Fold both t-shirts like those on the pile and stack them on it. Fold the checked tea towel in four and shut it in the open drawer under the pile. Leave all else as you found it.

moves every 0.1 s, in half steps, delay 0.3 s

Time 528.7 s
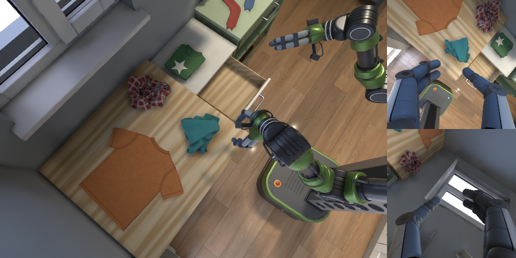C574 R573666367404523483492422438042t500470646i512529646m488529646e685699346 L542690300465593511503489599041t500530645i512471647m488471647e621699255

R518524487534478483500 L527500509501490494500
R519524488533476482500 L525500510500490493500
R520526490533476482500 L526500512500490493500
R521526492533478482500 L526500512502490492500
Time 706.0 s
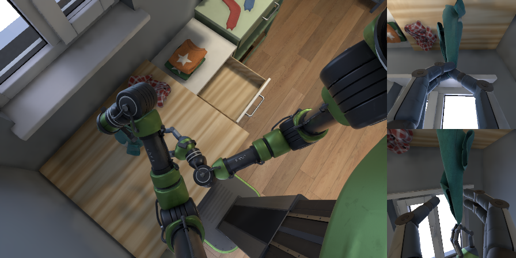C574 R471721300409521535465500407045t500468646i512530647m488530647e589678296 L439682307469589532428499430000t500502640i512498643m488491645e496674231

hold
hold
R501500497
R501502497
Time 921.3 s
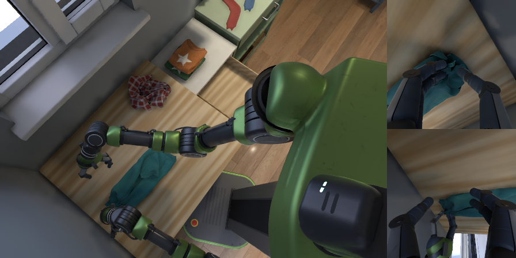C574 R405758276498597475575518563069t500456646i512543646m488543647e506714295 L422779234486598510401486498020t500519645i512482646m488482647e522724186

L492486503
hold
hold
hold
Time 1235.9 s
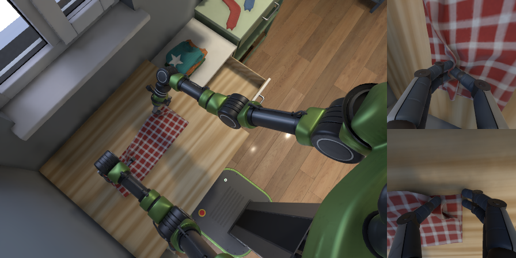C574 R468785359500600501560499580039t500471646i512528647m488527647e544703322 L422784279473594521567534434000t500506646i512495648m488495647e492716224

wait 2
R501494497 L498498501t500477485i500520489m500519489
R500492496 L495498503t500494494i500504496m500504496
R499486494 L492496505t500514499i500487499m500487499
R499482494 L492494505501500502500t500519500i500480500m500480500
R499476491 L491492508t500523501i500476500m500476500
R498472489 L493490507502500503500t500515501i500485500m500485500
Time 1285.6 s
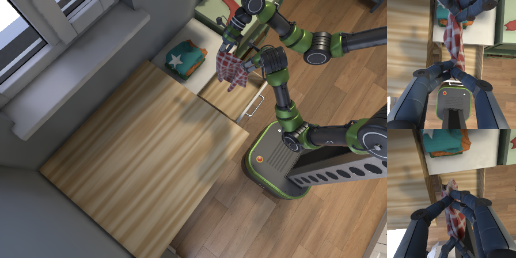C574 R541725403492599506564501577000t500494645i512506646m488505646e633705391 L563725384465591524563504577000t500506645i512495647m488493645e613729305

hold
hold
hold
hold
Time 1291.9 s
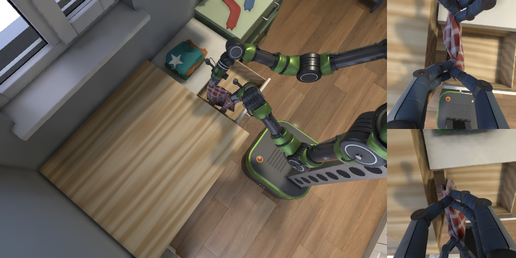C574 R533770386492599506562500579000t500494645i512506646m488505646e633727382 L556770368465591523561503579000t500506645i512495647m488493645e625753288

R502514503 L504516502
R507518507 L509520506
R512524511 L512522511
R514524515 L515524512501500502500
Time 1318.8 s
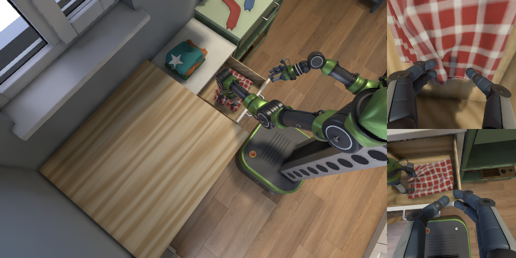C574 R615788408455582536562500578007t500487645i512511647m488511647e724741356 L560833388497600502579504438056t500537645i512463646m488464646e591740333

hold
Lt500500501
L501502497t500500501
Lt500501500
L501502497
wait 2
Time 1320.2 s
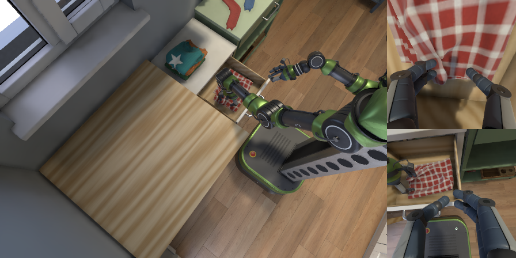C574 R615788408455582536562500578007t500487645i512511647m488511647e724741356 L560833388497600502578504438056t500537645i512464647m488464646e591741333

Li500501500
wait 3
Lt500499500
hold
hold
Lt500502501i500497500m500498500
L500502500t500503501
L497502502t500506500i500494499m500495500
L497504502t500506500i500494499m500496500
L497502502t500508500i500493500m500495500
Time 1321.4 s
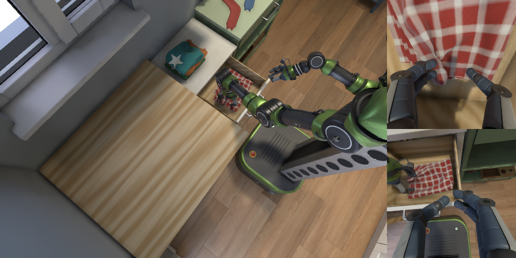C574 R615788408455582536562500578007t500487645i512511647m488511647e724741356 L560834388498600501579502438056t500537645i512464647m488464646e590740334

L497502502t500507500i500496500
L495502503t500510500i500496500m500495500
L494502501500500500500i500498500m500496500
L496502500t500510500i500495500m500494500
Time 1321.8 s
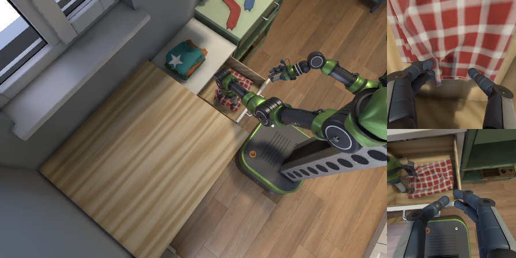C574 R615788408455582536562500578007t500487645i512511647m488511647e724741356 L559834389498600501579502438065t500542645i512458646m488460646e589739335

L497502502i500495501
L497502502t500508499i500492500m500494500
L497502502i500493500m500494500
L497502502t500504500i500493500
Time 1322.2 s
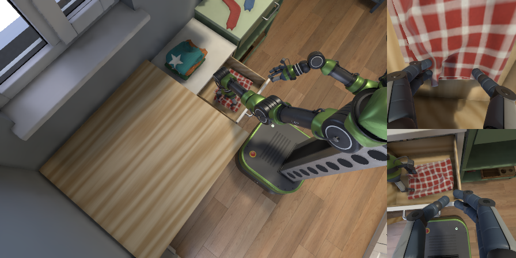C574 R615788408455582536562500578007t500487645i512511647m488511647e724741356 L558834390498600501579502438077t500550645i512455646m488455646e588737337

Lm500496500
Lt500500501
Lt500496501i500501500m500502500
Lt500489501i500508500m500508500
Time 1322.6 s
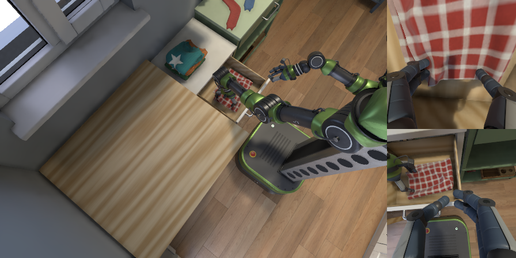C574 R615788408455582536562500578007t500487645i512511647m488511647e724741356 L557834390498600501578502438088t500556645i512451646m488450647e587736338

Lt500480500i500515500m500515500
Lt500476499i500518500m500517500
Lt500482498i500514499m500513499
Lt500489498i500512499m500511499
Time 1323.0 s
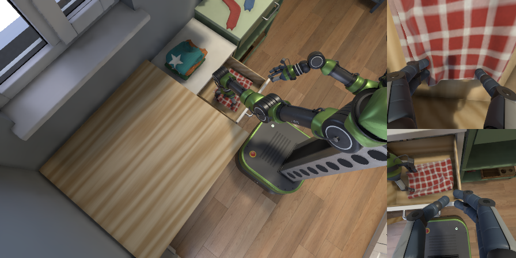C574 R615788408455582536562500578007t500487645i512511647m488511647e724741356 L557834391498600501578502438088t500555646i512450647m488450646e587736338

Lt500493499i500511499m500509499
Lt500496500
Lt500498501m500504500
hold
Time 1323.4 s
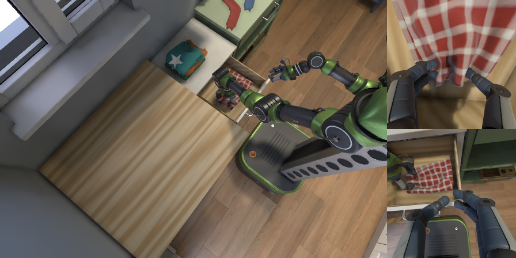C574 R615788408455582536562500578007t500487645i512511647m488511647e724741356 L557834391498600501579502438050t500533644i512466646m488466646e587736338

Lm500502501
Li500502501
hold
hold
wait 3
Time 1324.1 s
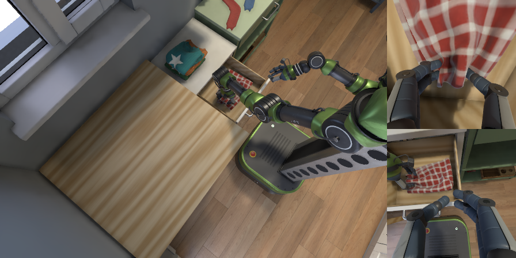C574 R615788408455582536562500578007t500487645i512511647m488511647e724741356 L557834391498600501579502438040t500531645i512473646m488473646e587736338

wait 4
Lt500500501
Lt500501500i500499500m500498500
Li500497500m500496500
Lt500501500i500496500
Li500496500m500496500
Lt500502501i500496501
Lt500505501i500493501m500494501
Lt500506501i500493501
Li500493500m500494500
Lt500505500
Lt500506500i500494500m500495499
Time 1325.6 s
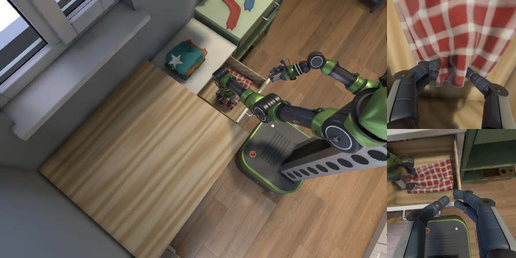C574 R615788408455582536562500578007t500487645i512511647m488511647e724741356 L557834391498600501579502438047t500532645i512469647m488468647e587736338

Lt500506500i500495500m500496500
Lt500508500i500493500m500494500
Lt500507500i500493500m500498500
Lt500509500i500492500m500496500
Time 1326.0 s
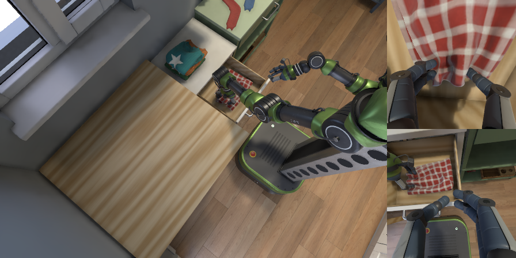C574 R615788408455582536562500578007t500487645i512511647m488511647e724741356 L557834391498600501579502438055t500536645i512464646m488464646e587736338

hold
Lt500508500i500492500m500495500
hold
Lt500506500i500492500m500494500
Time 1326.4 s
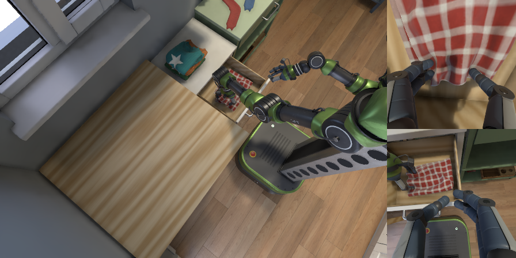C574 R615788408455582536562500578007t500487645i512511647m488511647e724741356 L557834391498600501578502438069t500544645i512457646m488459646e587736338

hold
Lt500505500i500493500m500494500
hold
Lt500505500i500493500m500494500
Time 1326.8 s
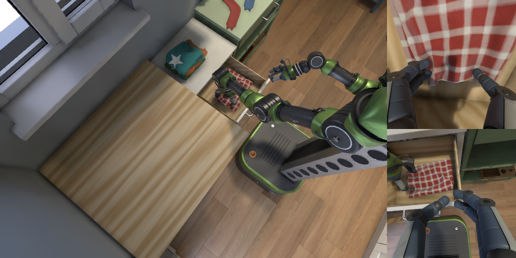C574 R615788408455582536562500578007t500487645i512511647m488511647e724741356 L557834391498600501578502438081t500550645i512452646m488453646e587736338

L500502500i500495500
L497502502t500506500i500493500m500494500
Li500495500
L497500502t500506499i500494499m500494499
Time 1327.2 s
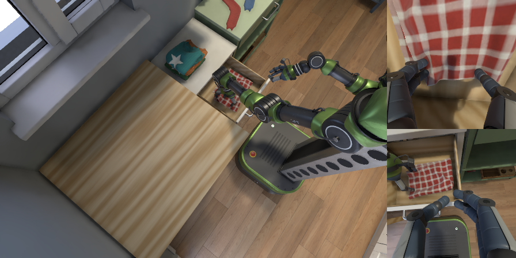C574 R615788408455582536562500578007t500487645i512511647m488511647e724741356 L557834391498600501578502438090t500554645i512446646m488447646e587736338

L497500502m500499500
L495500503t500506499i500494499m500499500
L495500503i500496500m500501501
L497500502t500506500i500495500m500498500
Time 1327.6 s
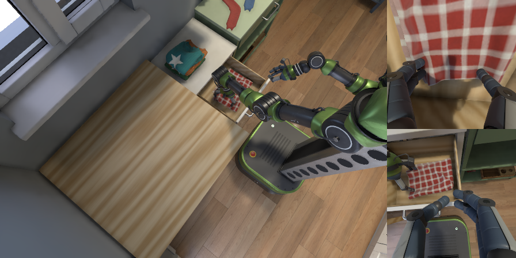C574 R615788408455582536562500578007t500487645i512511647m488511647e724741356 L556834391498600501578502438100t500559645i512441646m488442646e586735339

L497500502t500504500i500500501
L497500502t500505500i500501501m500496500
L495498503
Lt500504500i500499500m500496500
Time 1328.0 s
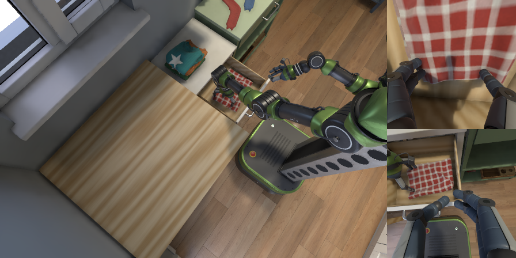C574 R615788408455582536562500578007t500487645i512511647m488511647e724741356 L555834392498600501578502438109t500565645i512436646m488441647e585734341

L497498499t500502501
L499496498t500502501i500497500m500497500
L499492498
L502488499t500502500i500496500m500496500
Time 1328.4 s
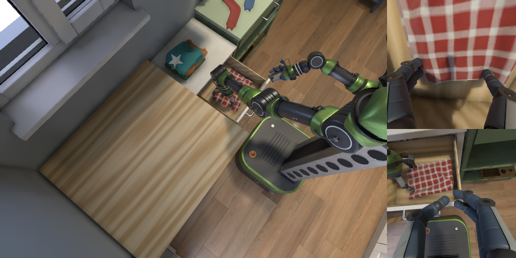C574 R615788408455582536562500578007t500487645i512511647m488511647e724741356 L554834393498600501578502438114t500568645i512437647m488438647e583732343

L502482499t500501500i500498500
L502478499i500497500m500497500
L500472500t500499500m500498500
L502468499
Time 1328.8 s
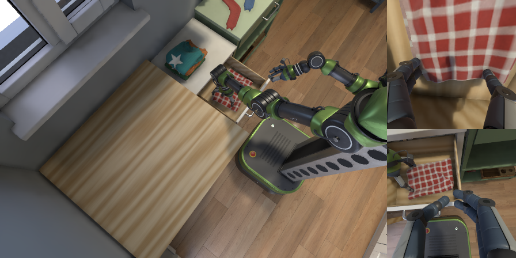C574 R615788408455582536562500578007t500487645i512511647m488511647e724741356 L554832393498600501579502438120t500571645i512433646m488434646e584733342

L502468499
L501472497
hold
hold
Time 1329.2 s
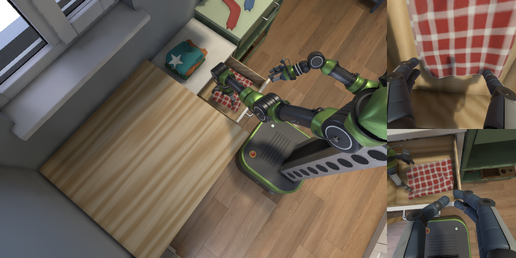C574 R615788408455582536562500578007t500487645i512511647m488511647e724741356 L554828393498600501579502438122t500570645i512431646m488431646e586736339

hold
hold
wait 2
L501500502
hold
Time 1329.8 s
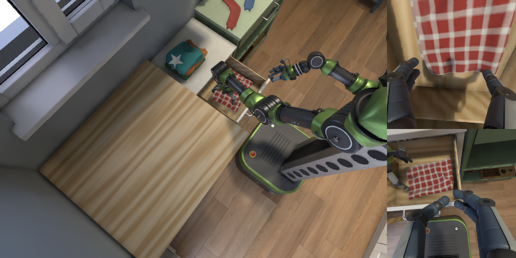C574 R615788408455582536562500578007t500487645i512511647m488511647e724741356 L554825392498600501579502438122t500570645i512431646m488431646e587737337

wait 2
R504502495 L502490499505498504500
R508506490501500502500 L502480496509494511500
R511508488502500503500 L506470494514492515500
R513510487 L507466493515492517500
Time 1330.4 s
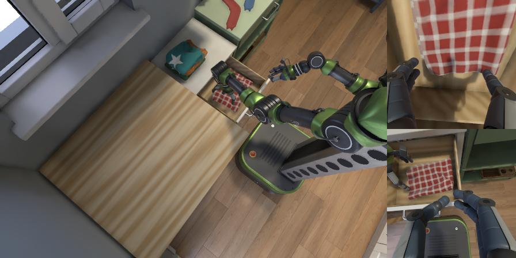C574 R615788408455582536562500578007t500487645i512511647m488511647e724741356 L554825393498600501579502438122t500570645i512431646m488431646e587737337

R515512486504500502500 L507462493516490518500
R514514484504500502500 L507462493517488520500
R514516484505500504500 L507458493520486521500
R514518484503500505500 L508456490521484518500
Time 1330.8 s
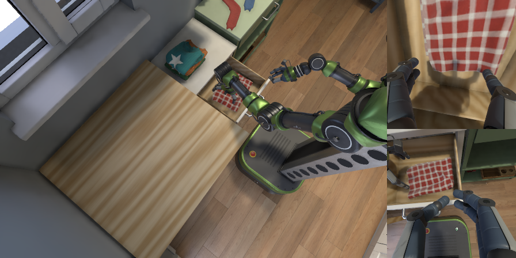C574 R617789407454581536562500578007t500487645i512511647m488511647e727740355 L555821392491599508580512442122t500570645i512431646m488431646e593743329

R514520484503498505500 L508452490522478512500
R514520484503498505500 L508450490521472508500
R513520487503500505500 L507448489522470505500
R511522488505500504500 L509446487522468505500
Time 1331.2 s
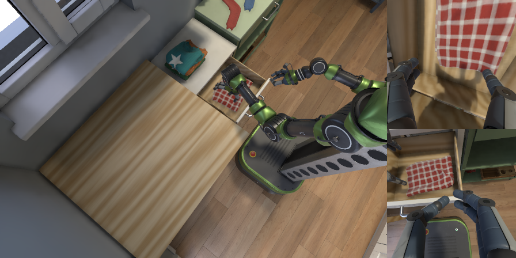C574 R619792405452579538562500578007t500487645i512511647m488511647e731737355 L555814392478596517582528451122t500570645i512431646m488431646e601748319

R511524488505500504500 L509446487522468505500
R513526487505500504500 L509444487522466505500
R511528488503500505500 L509444485524466504500
R511528488503500505500 L510444482524466504500
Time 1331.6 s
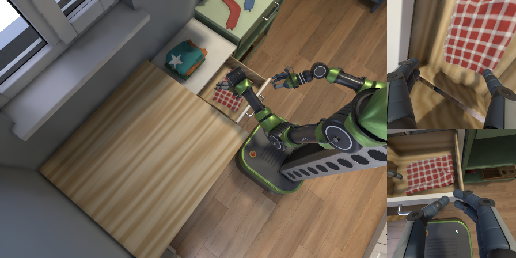C574 R621796402450577539562500579007t500487645i512511647m488511647e734735355 L557805390471592525588536470122t500570645i512431646m488431646e606751310

R510530489503500505500 L510446482525466503500
R510530489504500507500 L509446480524468501500
R510532489 L507448477522470498500
R509532492505500504500 L505448473521472496500
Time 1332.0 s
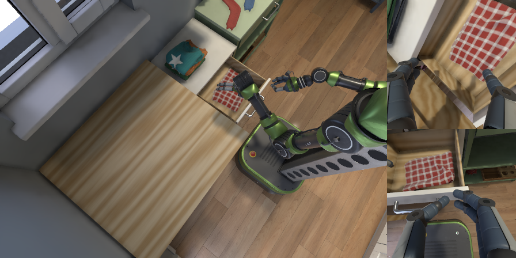C574 R623801400448575541562500579007t500487645i512511647m488511647e737734357 L558795388462587531591541494122t500570645i512431646m488431646e612753302

R506532494505500504500 L504450469522472493500
R504532495503500505500 L503450467523474495500
R504530495503500505500 L501452464521474496500
R503528498 L500454462521474496500
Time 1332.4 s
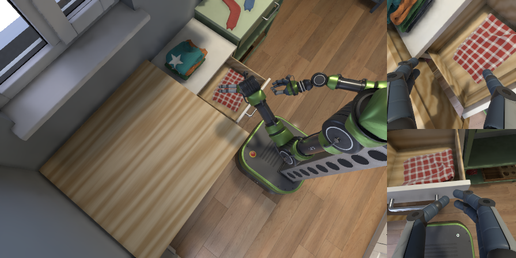C574 R624806399445572543562500579007t500487645i512511647m488511647e739733359 L559786384457583535590540517122t500570645i512431646m488431646e617753294

R502528499504500502500 L501456460520476494500
R499528503502500503500 L501458460518476496500
R497528502 L499460461518478496500
R497526502502500503500 L499464461517478497500
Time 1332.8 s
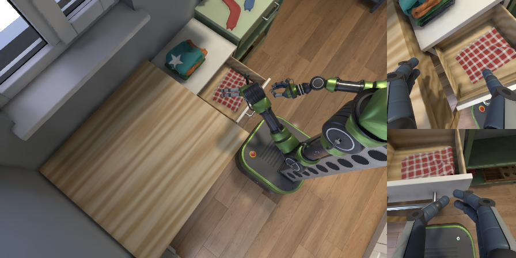C574 R625812398443569544562500579007t500487645i512511647m488511647e739734361 L559777378453580538587534536122t500570645i512431646m488431646e623753287

R497524502 L498466463516480495500
R497522502 L499470465514482496500
R496520505501500502500 L499472468512484497500
R495518503 L499476472511486498500
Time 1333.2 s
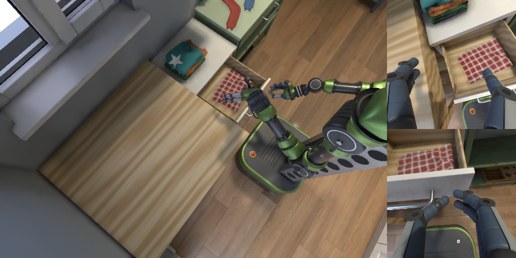C574 R624817399442568545562500579007t500487645i512511647m488511647e737735362 L559770371450577541582526551122t500570645i512431646m488431646e629751282

R497512502 L500484481
hold
hold
L499500498
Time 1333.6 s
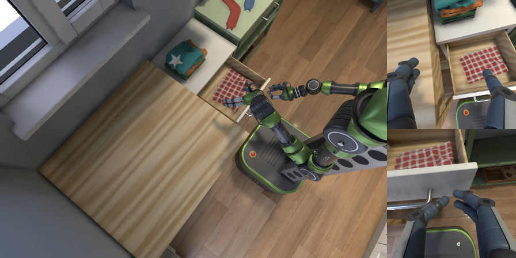C574 R624820399441567546562500579007t500487645i512511647m488511647e735737362 L559765366448575541577519561122t500570645i512431646m488431646e635750278

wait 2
R497498502
R493500504
R489500509
R489500509
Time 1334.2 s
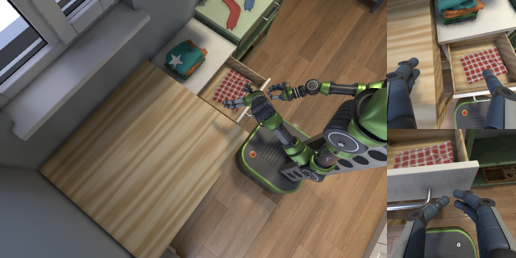C574 R623821399441567546562500579007t500487645i512511647m488511647e735737362 L559764364447574541576518563122t500570645i512431646m488431646e636750278

R489498509
R488500507
R488500507
R489500509
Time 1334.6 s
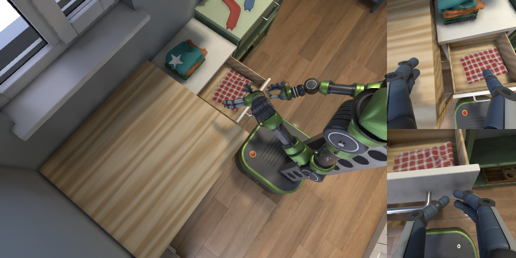C574 R622821401441567546562500579007t500487645i512511647m488511647e733738361 L559764364447574541576519563122t500570645i512431646m488431646e636750278

R489500509
R488498510
R485498510i500502501
R485498510
